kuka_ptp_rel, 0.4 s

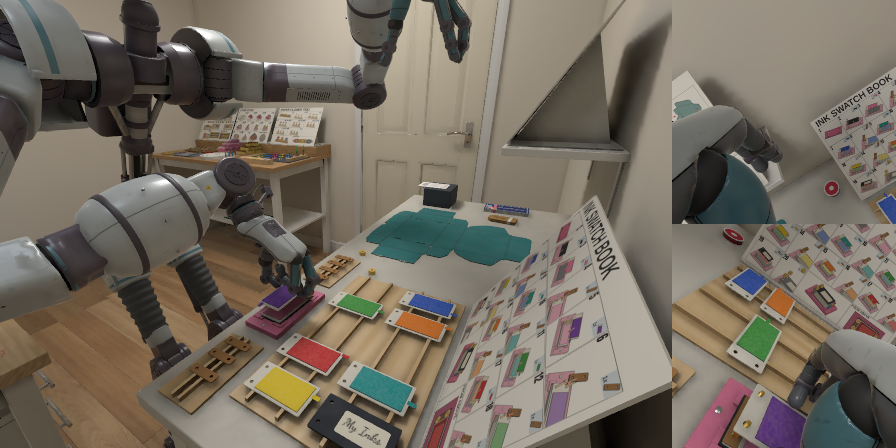R joints 66 39 -77 133 15 -98 80, 506 -32 42, 0 -3 -100, 100 0 0, 26, tips 25 26 134, 25 90 136, 9 54 85. L joints 103 52 -46 118 68 -105 51, 660 240 496, 0 0 -100, -100 0 0, 119, tips 22 14 152, 30 -130 154, 6 -130 154. Torso joints 482. Base. Camera 906 -455 412, -51 78 -36, 84 54 -2

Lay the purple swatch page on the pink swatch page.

R: PTP_REL {A1 -0.40, A2 0.00, A3 0.02, A4 -0.26, A5 -0.47, A6 0.23, A7 0.30}
R: GRIP(10.9)
L: PTP_REL {A1 0.00, A2 -0.01, A3 -0.01, A4 -0.05, A5 -0.02, A6 0.02, A7 -0.04}
